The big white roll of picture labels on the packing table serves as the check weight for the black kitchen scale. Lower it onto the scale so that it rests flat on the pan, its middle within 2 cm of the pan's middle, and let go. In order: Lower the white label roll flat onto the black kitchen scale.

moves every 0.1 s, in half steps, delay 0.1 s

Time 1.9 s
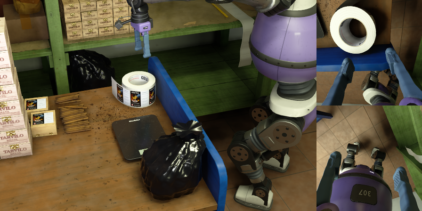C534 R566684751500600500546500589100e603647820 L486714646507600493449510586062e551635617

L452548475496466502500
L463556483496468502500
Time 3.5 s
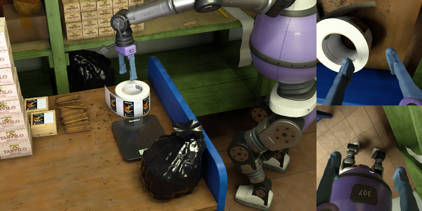C534 R566684751500600500546500589100e603647820 L475733631506599490451512586062e544645622

L499564494
L500558500
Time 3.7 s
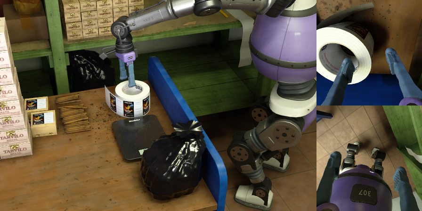C534 R566684751500600500546500589100e603647820 L475740631507599489454513588062e543649623

L500542500500500502500
L500524500e493502511
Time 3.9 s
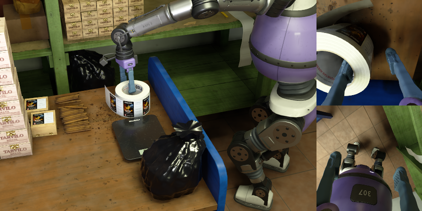C534 R566684751500600500546500589100e603647820 L475743631506599489454512588063e542651624

hold
hold
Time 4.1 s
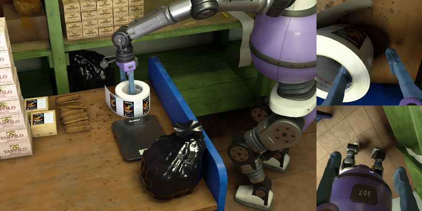C534 R566684751500600500546500589100e603647820 L475744631506599489454512588063e541650625

L500500502500500500460
L500500502500500500460
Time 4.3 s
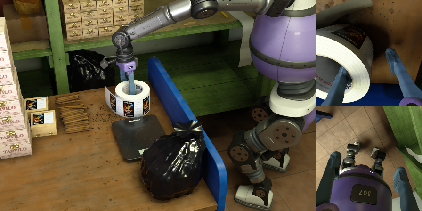C534 R566684751500600500546500589100e603647820 L475744631506599489454512588063e541650625

L500500502500500500460
L498500502500500500460
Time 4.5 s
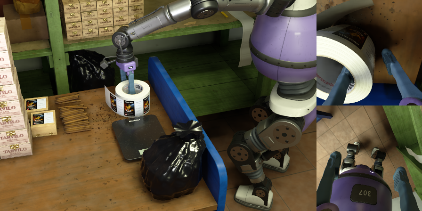C534 R566684751500600500546500589100e603647820 L476745631506599489454512588028e541650625

L498498502500500500472
hold
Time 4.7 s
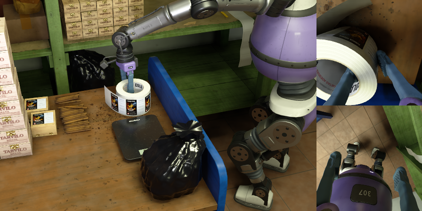C534 R566684751500600500546500589100e603647820 L475745631506599489454512588027e541650625

hold
L500498500
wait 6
L500482502
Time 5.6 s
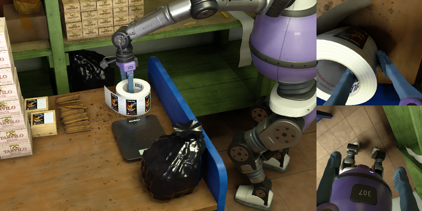C534 R566684751500600500546500589100e603647820 L475745631506599489454512588027e541650625

L500464500
L503440492
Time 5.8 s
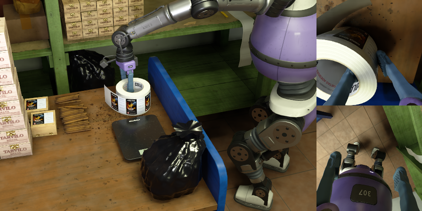C534 R566684751500600500546500589100e603647820 L475741631505599490454511588027e542649624

L506424478
L511436449
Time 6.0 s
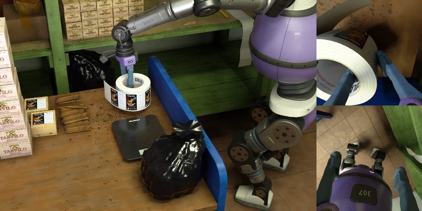C534 R566684751500600500546500589100e603647820 L476734629505599490454511588027e545645621

L517460421
L521480406
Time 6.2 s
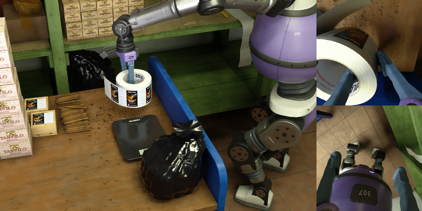C534 R566684751500600500546500589100e603647820 L478729620505599490454511588027e549645616

L521490404
L521496404
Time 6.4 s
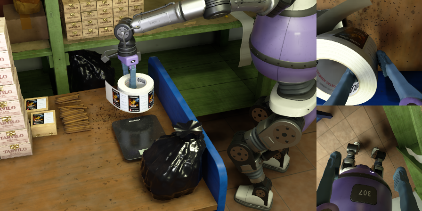C534 R566684751500600500546500589100e603647820 L480729610505599491454511588027e553646610

L519498403
L519504409
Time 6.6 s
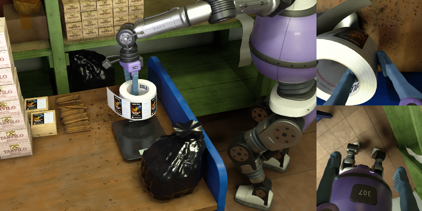C534 R566684751500600500546500589100e603647820 L483729596505599491454511588027e556649606

L517508421
L511512447
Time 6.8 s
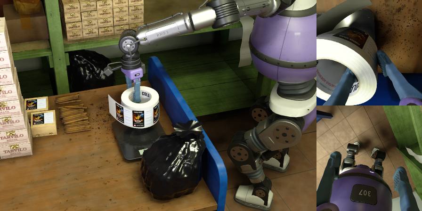C534 R566684751500600500546500589100e603647820 L484730590505599491454511588027e558651604

L507514469
L503508488
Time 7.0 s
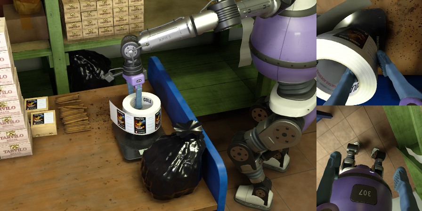C534 R566684751500600500546500589100e603647820 L485732586505599490454511588027e558653603

hold
L500494502
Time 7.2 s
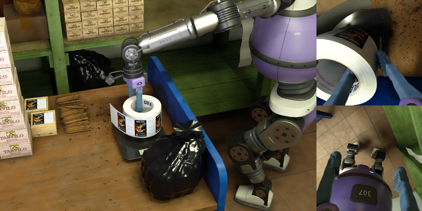C534 R566684751500600500546500589100e603647820 L485733586505599490454511588027e558653603

L500494500496500500500
hold
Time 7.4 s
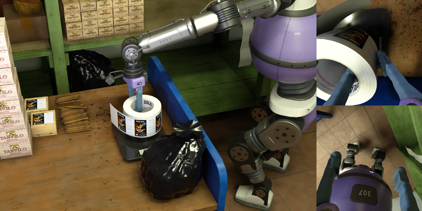C534 R566684751500600500546500589100e603647820 L485733585505599489454512588027e558653603

hold
L500506502
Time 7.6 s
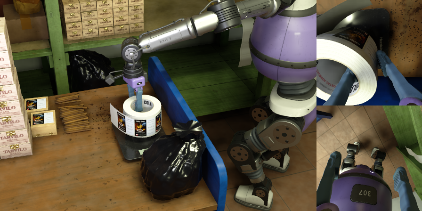C534 R566684751500600500546500589100e603647820 L485733585505599489454512588027e558653603

L500516502
L500520500
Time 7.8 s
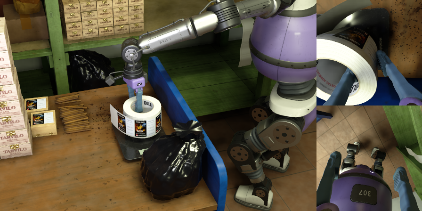C534 R566684751500600500546500589100e603647820 L485735586505599490454512588027e557653604

L500518500
L500514500
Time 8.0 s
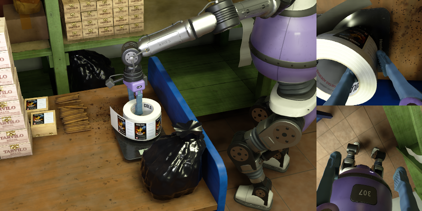C534 R566684751500600500546500589100e603647820 L485738586505599490454512588027e556654604

L500510500
L500506500
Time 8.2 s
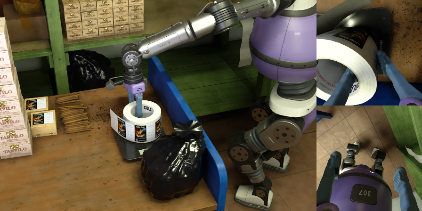C534 R566684751500600500546500589100e603647820 L485739586505599490454512588027e556655605

L500502500
L500500500498500498500
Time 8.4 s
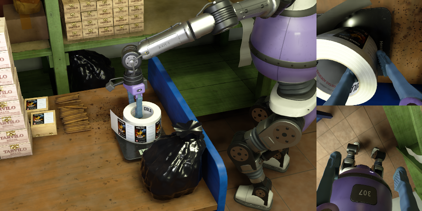C534 R566684751500600500546500589100e603647820 L485740586505599489453512588027e555655605

hold
hold
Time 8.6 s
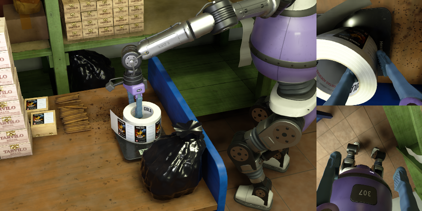C534 R566684751500600500546500589100e603647820 L485740586506599489454513588027e555655606

L500496500498500500500
hold
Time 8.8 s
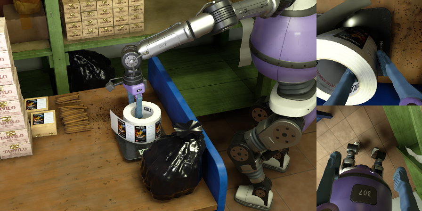C534 R566684751500600500546500589100e603647820 L485740586505599489453513588027e555655605

hold
hold
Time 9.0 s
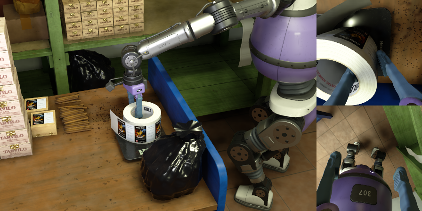C534 R566684751500600500546500589100e603647820 L485740586505599489453512588027e555655605

L500500500500500500535
hold
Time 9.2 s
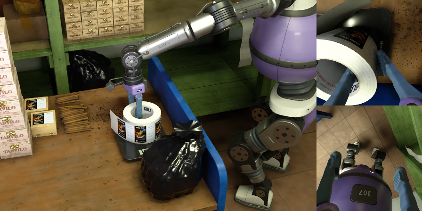C534 R566684751500600500546500589100e603647820 L485740585505599489453512588027e555655605

hold
hold
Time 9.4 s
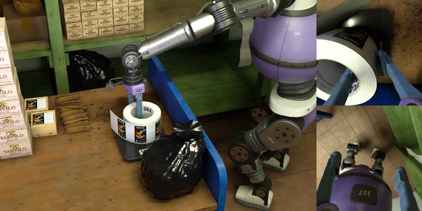C534 R566684751500600500546500589100e603647820 L485740586505599489453512588054e555655605

hold
hold
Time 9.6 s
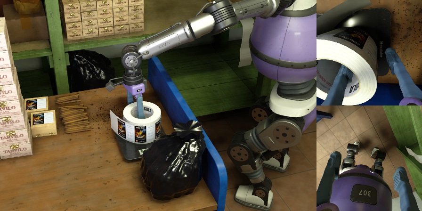C534 R566684751500600500546500589100e603647820 L485740586505599489453512588062e555655605

hold
L500486500
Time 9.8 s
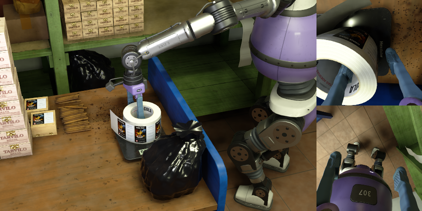C534 R566684751500600500546500589100e603647820 L485740586505599489453512588062e555655605

L502466500
L502438502
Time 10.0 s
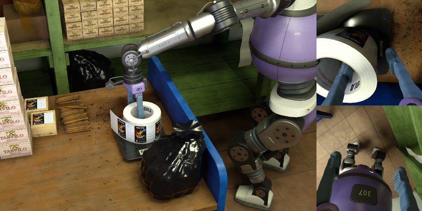C534 R566684751500600500546500589100e603647820 L485735586505599489454512588062e556654604

L504416502502500498503
L513408507e535492471
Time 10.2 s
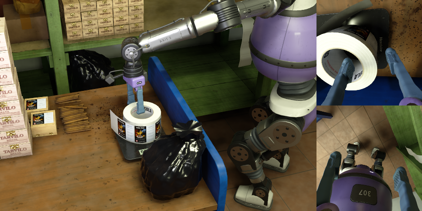C534 R566684751500600500546500589100e603647820 L485727586505599489454512588062e559652603

L527412515500500498527e548518458
L542422524e557558451
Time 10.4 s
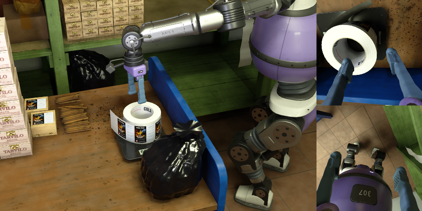C534 R566684751500600500546500589100e603647820 L488717587506599490454512588082e564653598

L553434533
L551448533498500500511
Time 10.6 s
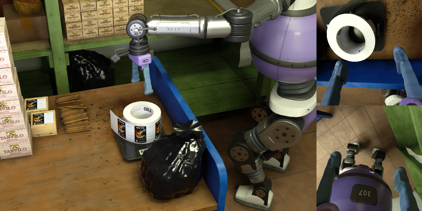C534 R566684751500600500546500589100e603647820 L495708592505599490454511588094e570664593

L544464526
L531478515
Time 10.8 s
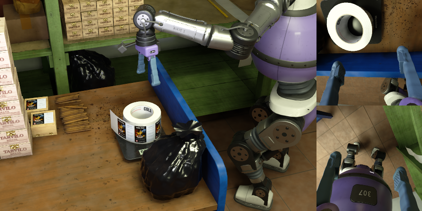C534 R566684751500600500546500589100e603647820 L498705594504599489454512588100e572674593

L516490505
hold
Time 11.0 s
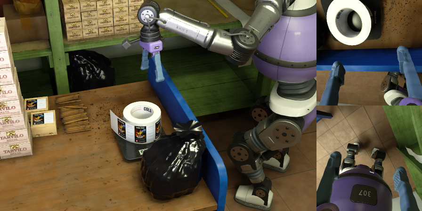C534 R566684751500600500546500589100e603647820 L500704595505599489454512588100e572676593

hold
hold
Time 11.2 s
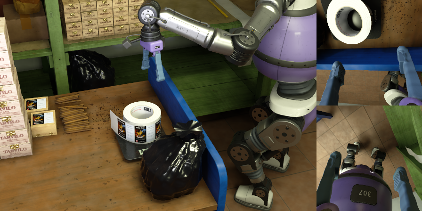C534 R566684751500600500546500589100e603647820 L500704595505599489454512588100e572675593

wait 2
L500502500
hold
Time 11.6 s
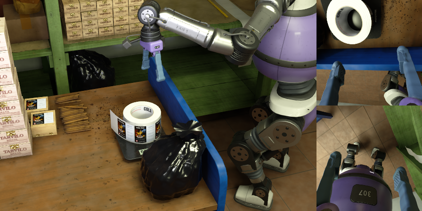C534 R566684751500600500546500589100e603647820 L500704595506599489454512588100e572675593

hold
hold
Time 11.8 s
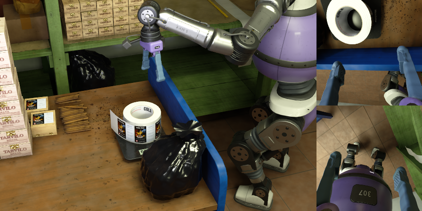C534 R566684751500600500546500589100e603647820 L500704595506599489454512588100e572675593

hold
hold
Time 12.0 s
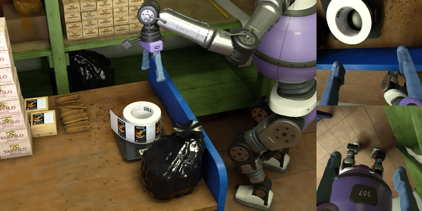C534 R566684751500600500546500589100e603647820 L500704595506599489454512588100e572675593

hold
hold
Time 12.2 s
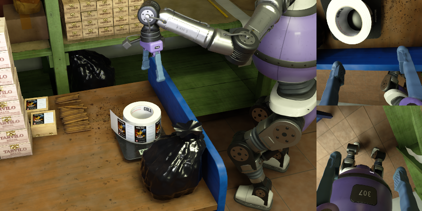C534 R566684751500600500546500589100e603647820 L500704595506599489454512588100e572675593

hold
hold
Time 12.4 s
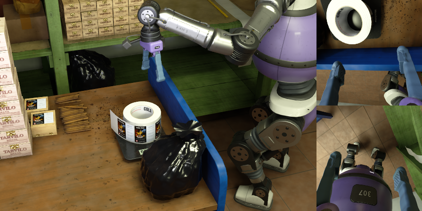C534 R566684751500600500546500589100e603647820 L500704595506599489454512588100e572675593

done
